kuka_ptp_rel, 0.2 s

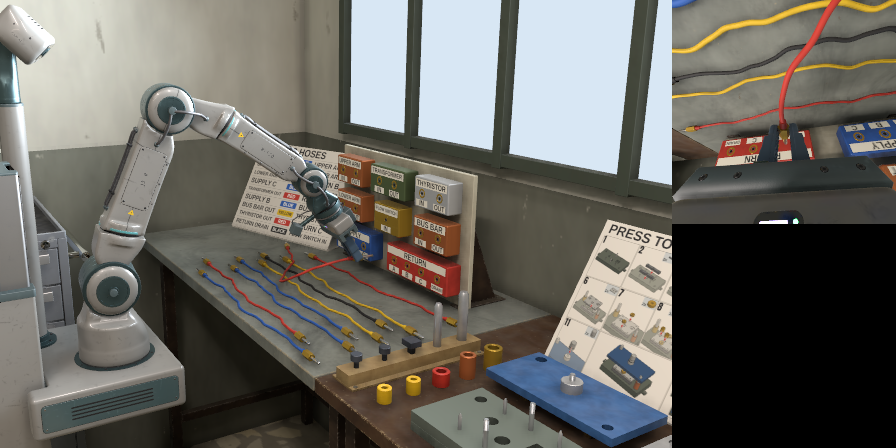R joints 7 16 -1 110 4 23 -6, 619 -72 104, 52 -5 -85, 10 100 0, 15. Torso joints 379. Base. Camera -266 -1459 611, 50 83 -25, 86 -51 0

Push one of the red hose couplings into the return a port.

PTP_REL {A1 1.76, A2 3.67, A3 2.74, A4 -3.04, A5 1.78, A6 -0.23, A7 -4.75}
GRIP(0.0)
